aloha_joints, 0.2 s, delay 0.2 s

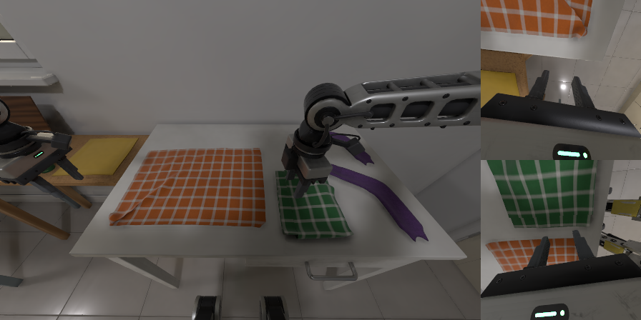R joints 104 42 -107 120 -84 79 -22, 367 -137 261, 0 0 -100, -99 -13 0, 46. L joints 93 86 -93 106 90 -90 -78, 368 441 261, 0 0 -100, -99 13 0, 45. Torso joints 376. Base. Head 0 45. Camera 123 0 593, 71 0 -71, 0 -100 0
[1.623, 1.507, -1.631, 1.846, 1.572, -1.563, -1.358, 0.41, 1.823, 0.730, -1.861, 2.094, -1.466, 1.377, -0.376, 0.41, 0.376, 0.000, 0.000, 0.000, 0.001, 0.784]

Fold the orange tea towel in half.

[1.572, 1.268, -1.691, 1.705, 1.554, -1.450, -1.175, 0.44, 1.707, 0.510, -1.866, 1.754, -1.492, 1.323, -0.420, 0.41, 0.377, 0.000, 0.000, -0.001, 0.002, 0.781]
